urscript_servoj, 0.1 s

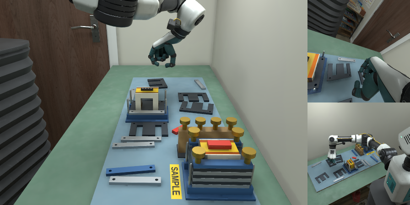R joints 5 72 79 108 -87 -86, 347 -532 134, -1 0 -100, 28 96 0, 15, tips 17 25 107, 17 68 108, 6 43 74, -10 40 66, -21 39 60. Torso joints 385. Base. Camera -518 -781 398, 86 29 -41, 31 -95 -1
servoj([0.0796, 1.2613, 1.3737, 1.8903, -1.5211, -1.4942])
rq_move(215)
set_thumb([0.017, 0.025, 0.107])
set_index([0.017, 0.068, 0.108])
set_middle([0.006, 0.043, 0.074])
set_ring([-0.010, 0.040, 0.066])
set_little([-0.021, 0.039, 0.060])
set_torso([0.385])
set_base([0.000, 0.000, 0.0000])

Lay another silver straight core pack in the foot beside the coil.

servoj([0.0810, 1.2600, 1.3702, 1.8894, -1.5226, -1.4964])
rq_move(214)
set_thumb([0.017, 0.025, 0.106])
set_ring([-0.010, 0.041, 0.066])
set_base([0.014, 0.016, -0.0896])
